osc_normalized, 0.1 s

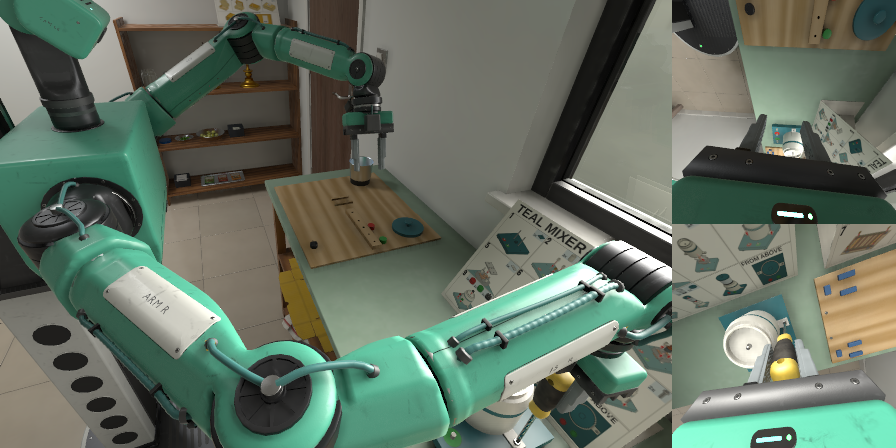R 667 -603 194, 4 -1 -100, -15 -99 0, 32. L 619 -68 309, -5 -36 -93, 99 -15 1, 50. Base. Camera 275 -729 647, 30 76 -57, 94 -35 3

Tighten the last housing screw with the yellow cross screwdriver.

[0.001, 0.002, 0.002, 0.001, 0.000, 0.305, 1.00, 0.000, 0.000, 0.000, 0.000, 0.000, 0.000, 0.09, 0.000, 0.000, 0.000]
